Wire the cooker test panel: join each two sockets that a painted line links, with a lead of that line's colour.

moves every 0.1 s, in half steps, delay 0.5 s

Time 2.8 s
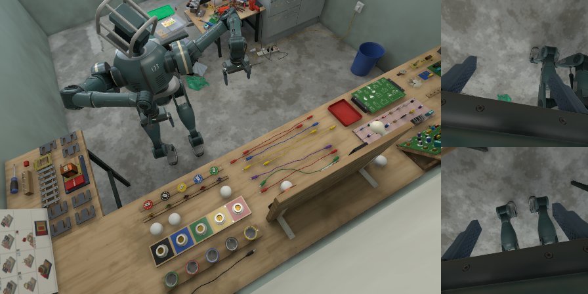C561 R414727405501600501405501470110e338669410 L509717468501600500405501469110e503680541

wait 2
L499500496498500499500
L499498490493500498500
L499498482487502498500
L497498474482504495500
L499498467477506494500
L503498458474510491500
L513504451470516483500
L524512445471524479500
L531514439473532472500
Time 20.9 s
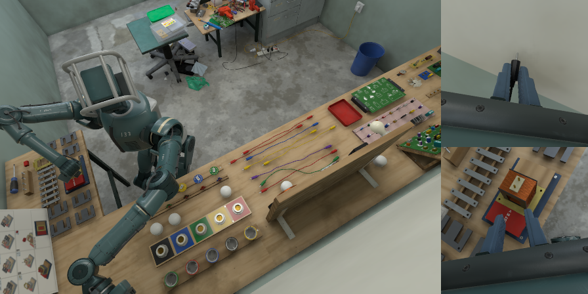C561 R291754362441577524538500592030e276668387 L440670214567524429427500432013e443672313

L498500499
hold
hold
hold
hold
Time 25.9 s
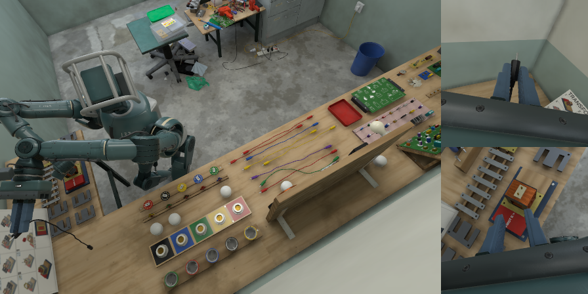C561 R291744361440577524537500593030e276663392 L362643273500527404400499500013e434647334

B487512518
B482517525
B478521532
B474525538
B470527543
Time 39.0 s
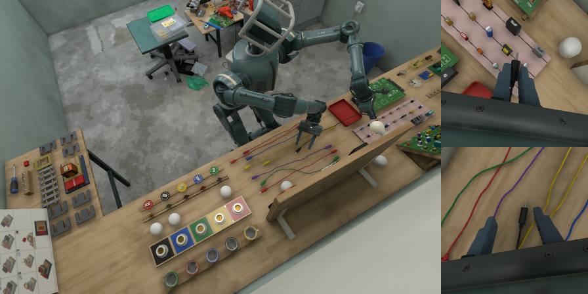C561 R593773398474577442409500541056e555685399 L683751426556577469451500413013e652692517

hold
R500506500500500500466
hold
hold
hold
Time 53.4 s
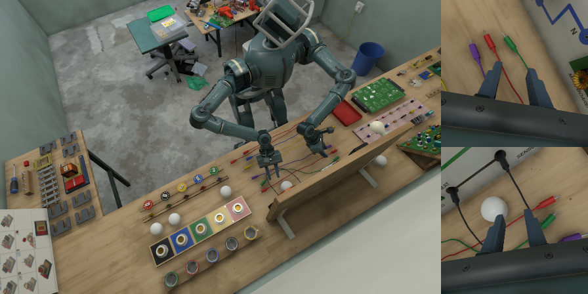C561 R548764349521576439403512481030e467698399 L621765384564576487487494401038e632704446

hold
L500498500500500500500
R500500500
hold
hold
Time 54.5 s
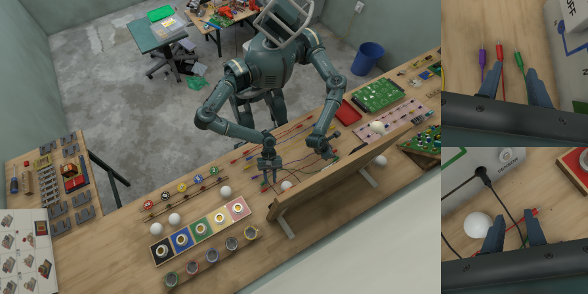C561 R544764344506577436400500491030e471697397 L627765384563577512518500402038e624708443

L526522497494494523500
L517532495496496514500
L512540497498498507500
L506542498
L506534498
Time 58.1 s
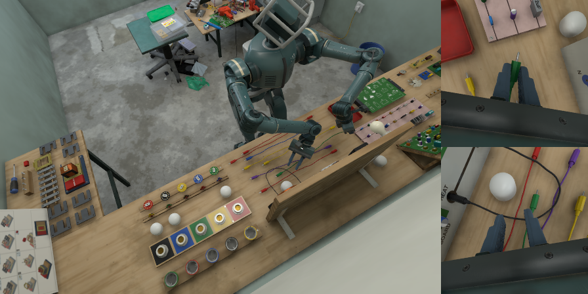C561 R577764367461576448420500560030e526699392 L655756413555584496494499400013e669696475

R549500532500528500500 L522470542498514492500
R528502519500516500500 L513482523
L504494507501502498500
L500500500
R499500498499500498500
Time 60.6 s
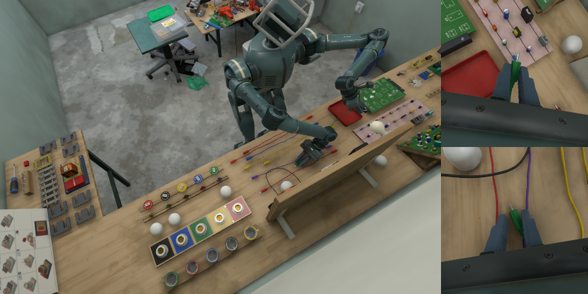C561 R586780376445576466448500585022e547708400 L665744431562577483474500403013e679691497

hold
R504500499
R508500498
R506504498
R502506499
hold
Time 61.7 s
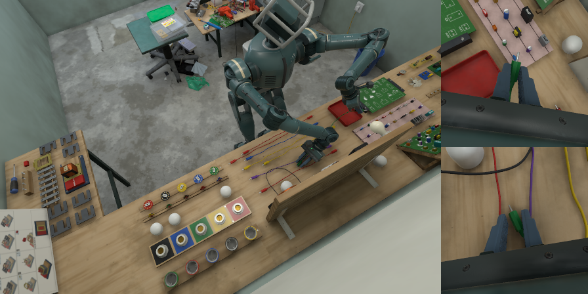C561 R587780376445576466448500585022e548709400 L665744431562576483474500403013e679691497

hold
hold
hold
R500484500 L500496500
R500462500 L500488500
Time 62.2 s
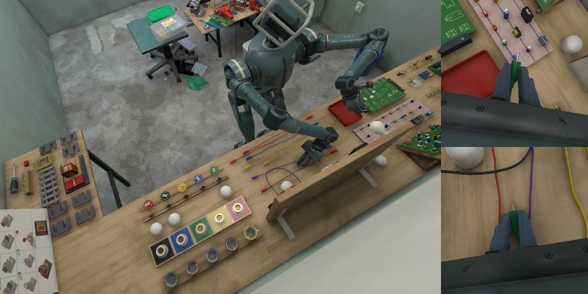C561 R587781376445576466448500585013e548709401 L665744431562576483474500403013e679691497

R500448500 L500476500
R498446501 L500466500
R498450501 L500460500
R500460500 L500462500
R500476500 L500476500
hold
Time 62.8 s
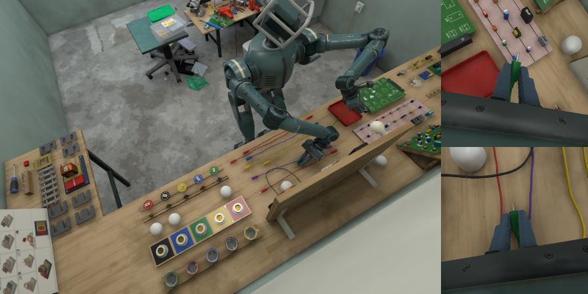C561 R587775376445576466448500585013e547705400 L665742431562577483474500403013e679690498

R500500500
hold
L500500500
B500499499
B500497490
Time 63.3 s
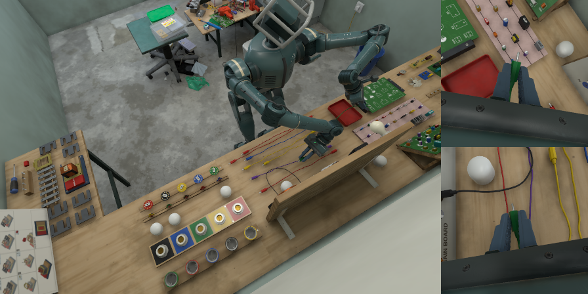C561 R587765376445576466448500585013e545700400 L665734431562577483474500403013e678687499

B501492474
B502487456
B502483444
B502481438
B501481439
B501483446
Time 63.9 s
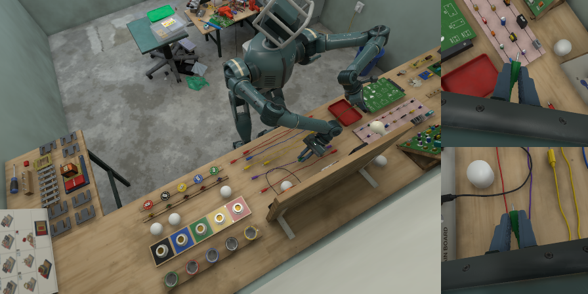C561 R584765375444576467449500586013e544700400 L663734429562577482472500404013e678687497

B501488460
B501494479
hold
hold
hold
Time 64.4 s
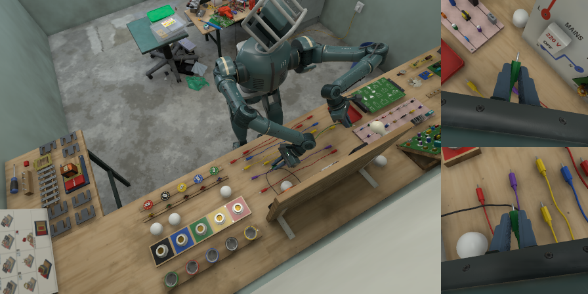C561 R544766366438576481471500596013e509700399 L633734399556577468451500413013e663687461

hold
hold
R500498500504490507500 L496500493501502502500
R500498500508478514500 L490500486501506504500
R499498498509472518500 L485498483503506503500
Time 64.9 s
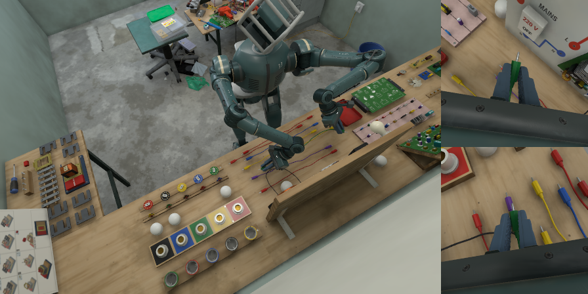C561 R538765365438576483474500597013e505700400 L629734396555577466447500415013e660687456

R498498499510470520500 L484498482503506503500
R499498498512470520500 L482498480503508503500
R499498498511470518500 L482498480503508503500
R499498498509470518500 L479498479504508505500
R499498498509470518500 L478498479505508505500
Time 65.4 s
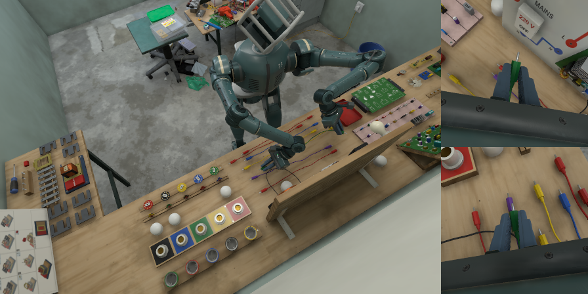C561 R538765365434572478462493592013e507700400 L627734393552578465445500417013e659687455

R499498498509470518500 L475498478505510505500
R499498498509470516500 L474498476504510505500
R499498498509470516500 L473500477504508505500
R501498498511470518500 L471500477505508505500
R503498497511470518500 L470500475505510505500
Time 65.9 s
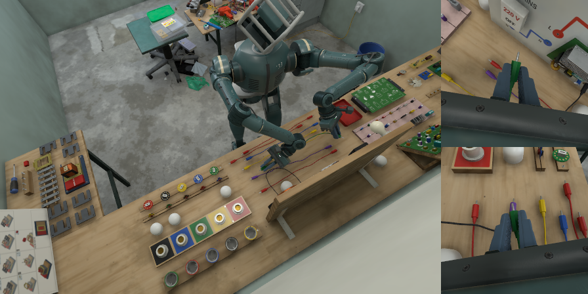C561 R537765364430562465440476577013e509699401 L622733388547581465439501421013e656686451

R503498497509470518500 L470500473504510505500
R504498499507472519500 L468502474504510507500
R504496499507472519500 L466504474504510507500
R506494498509470518500 L467506472504510505500
R506494500509470518500 L465506471504512505500
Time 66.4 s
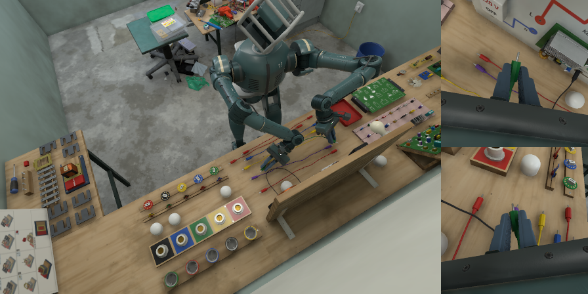C561 R537764364432555452428460557013e510697402 L615733382541584465433501426013e653686447

R507494502507470519500 L465506471504512507500
R509492502508470521500 L467508472504510507500
R511490501508472521500 L467510472504510505500
R511490503507472519500 L467510472503512503500
R511488503505470519500 L470512473503512503500
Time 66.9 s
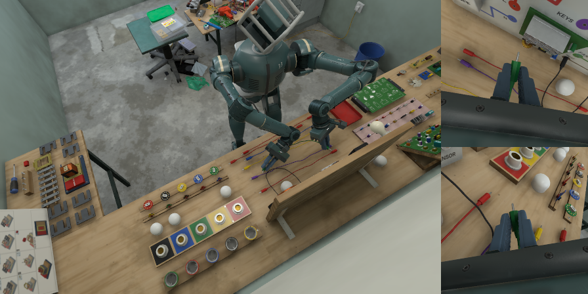C561 R539763363439548438424444532013e511694403 L606734374533588465426500432013e647687441

R512486505505470519500 L471514473504510505500
R514484506505470519500 L471516473503510503500
R514484506505470519500 L472518475503510503500
R512484507507472519500 L474518476502510501500
R513484509505472519500 L479518477502510501500
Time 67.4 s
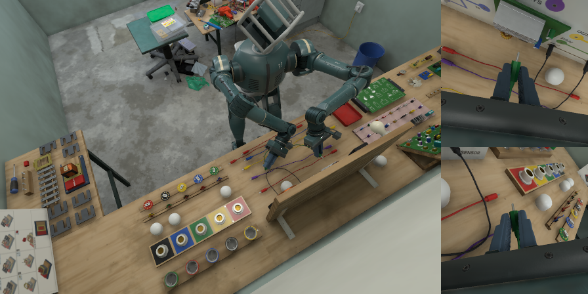C561 R541761364449542425430429507013e511689404 L597736366524591465420499441013e640689435

R513484509505472517500 L481518478504510499500
R510486507504476515500 L484516482504508499500
R505490505503486510500 L491508490
L497502497500502500500
R502500499
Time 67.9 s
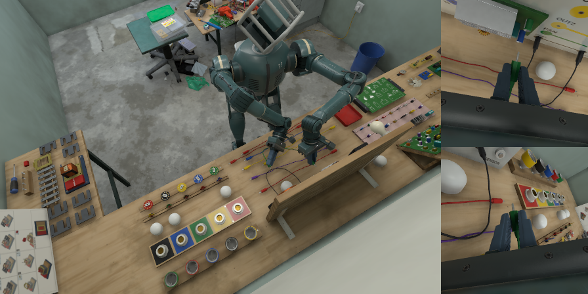C561 R545756366464539415446417485013e511682407 L590741359519592466414499448013e634692430

hold
hold
L496522485
L489542470
L485556461
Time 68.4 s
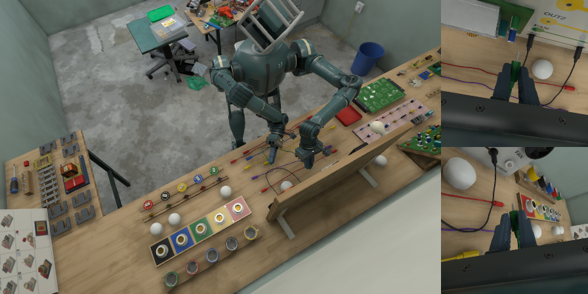C561 R547754367474538411457413476013e511677409 L587744356518593467412500453013e630694427

L486552458501502502500
L493540462
L499526467498500501500
L503514472
L507506475
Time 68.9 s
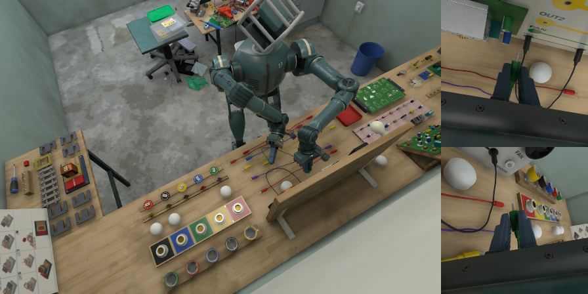C561 R547754367473538411457413476013e511677409 L586750352518593468412500452013e627696426

L509504479
L508502483
L508500483
L511498480
L512500476
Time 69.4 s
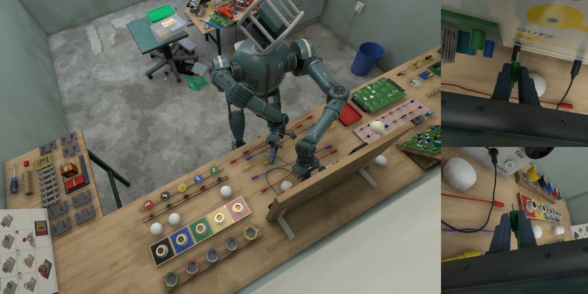C561 R547754367473538411457413476013e511677409 L585758342517593468412500453013e618703422

L513500473
hold
L510500483
hold
hold
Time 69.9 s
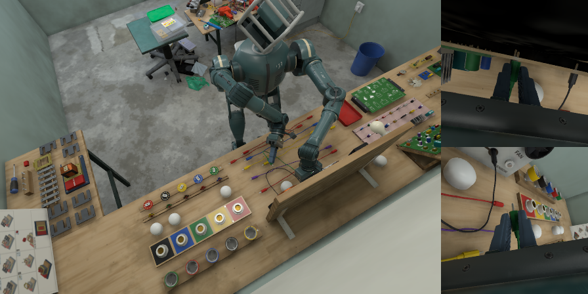C561 R547754367473538411457413476013e511677409 L587758339517594469412500453013e615704421

L504500491
L501500498496500499512
L500500500
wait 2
L501494502
L496474509
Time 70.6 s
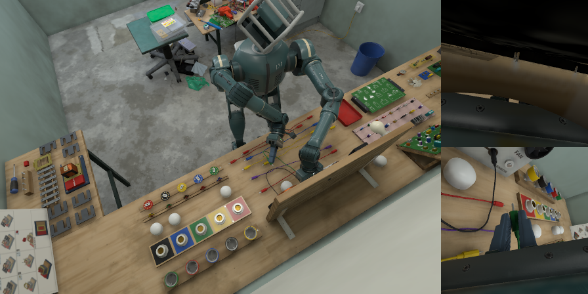C561 R547754367473538411457413476013e511677409 L588758338517594469412500453013e613705420

R503498497 L490450517
R512492484 L488430522
R526486468e491514490 L488418522
R542480449e491526484 L490408522
R552476433e503526489 L491402519500500500500
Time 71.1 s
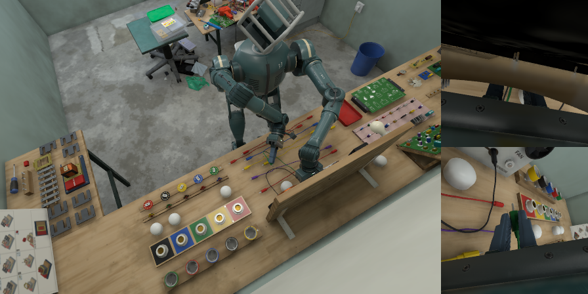C561 R547754367473538411457413476013e511677408 L588758338517593468412500453025e614704421

R556472428e507532490 L491400519
R555472430e515532494 L491402519
R547476439499498498500e520530496 L490416517
R540480451e513532494 L493432512
R524488474e505524495 L496464507
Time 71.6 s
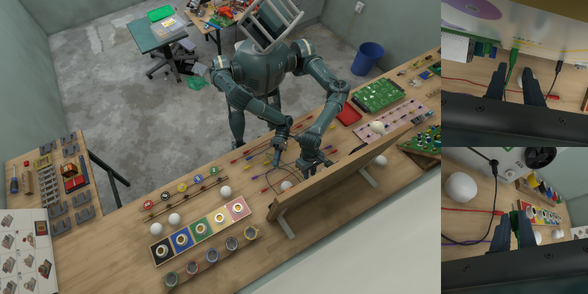C561 R552751360473538412456413476013e510680407 L585739343517593468412500453025e617694423

hold
R500500500 L500500500
hold
R500500500
R497500497
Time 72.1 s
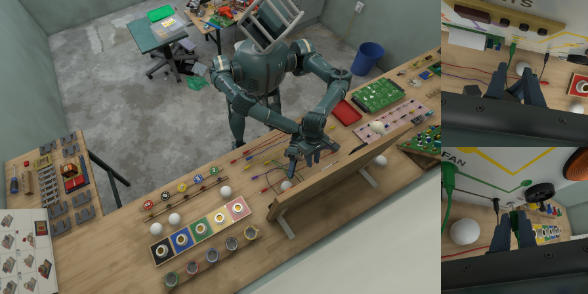C561 R566744343474539412456414475013e514690405 L582714348517593467412499453025e613682426

R484502482
R467502464501502502500
R458504454
R459504451501500502500
R473502456
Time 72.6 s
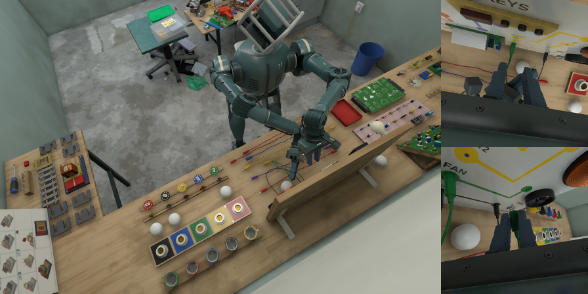C561 R566744342474539411456414475013e513690405 L582713348517593468412499453025e613682426

R487502462
R498502471
R504500476
R507500481
R508500483
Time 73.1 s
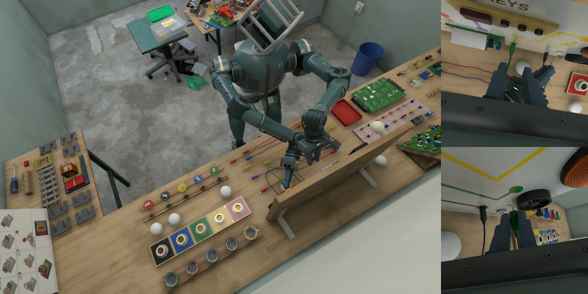C561 R557745332473538412457413475013e508690403 L582713348517593468412499453025e613682426

R510500483
R511500480
R512502478
R512502476
R510502476
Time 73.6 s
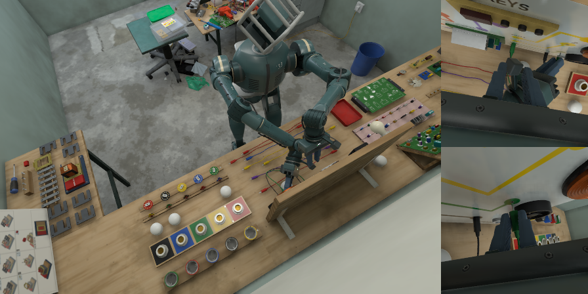C561 R557745325473538412457413475013e509693402 L582713348517593468412500453025e613682426

hold
hold
R502502493
R500502500498496499512
R498502501
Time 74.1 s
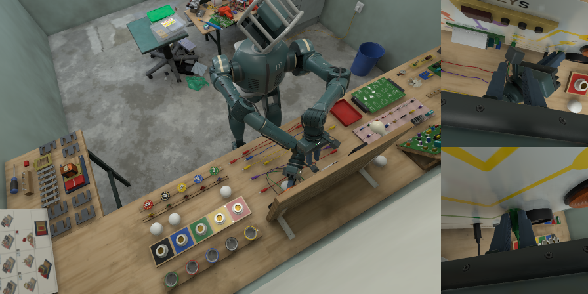C561 R559745322471539412457413476013e513697403 L582713348517593467412499453025e613682426

hold
L500500500
R502498506
R507490525
R512482549 L502502501500500500503
R507482560501506496500 L509508510501494498500
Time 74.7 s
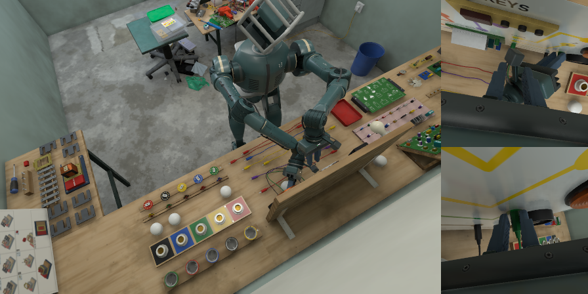C561 R559745321473538412457413476025e512696402 L582713348517593468412499453025e613682426

R496492566499514490503 L516516518503486497500
R481506566498522484500 L525524528503480495500
R470514563496528478500 L533528536503474495500
R462520557497530476500 L536528538501470496500
R457522554497528476500 L536528538499468496500
